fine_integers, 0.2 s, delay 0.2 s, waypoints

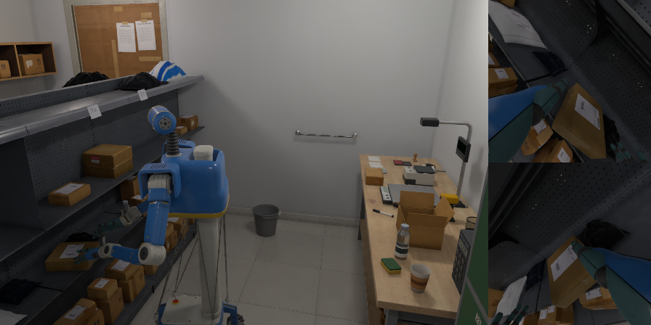R 519 -42 151, 30 93 -21, 84 -36 -41, 30, tips 56 104 74, 27 144 97, 4 154 102. L 511 111 152, 41 -89 -21, -79 -46 40, 30, tips 55 -104 74, 27 -143 97, 4 -154 102. Base. Camera -400 1881 1249, 4 -95 -32, -100 -4 -1
51941,-4179,15140,-17416,-7672,-10250,2996,5566,10367,7394,2687,14365,9702,419,15360,10185,51078,11107,15191,18089,-6727,11065,2960,5525,-10370,7434,2672,-14296,9728,431,-15363,10207,0,0,0

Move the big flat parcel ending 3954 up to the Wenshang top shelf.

56599,-7578,11673,-17282,-7885,-10067,2906,5550,10341,7555,2691,14362,9706,423,15358,10188,55134,6618,11744,18220,-6498,11237,2938,5592,-10362,7434,2675,-14237,9789,477,-15285,10162,11,25,5
